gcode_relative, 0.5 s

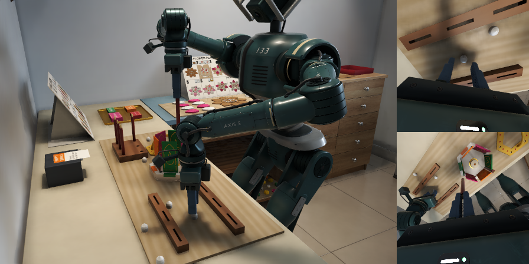R 429 70 1082, 0 -1 -100, -50 -87 0, 5. L 475 284 833, -1 0 -100, -51 -86 0, 38. Base. Camera 754 944 1294, -39 -86 -34, -91 41 -1

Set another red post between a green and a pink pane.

T1 G91 G1 X-1.3 Y-6.4 Z-86.5 A0.2 B0.2 C-0.4 S0.0
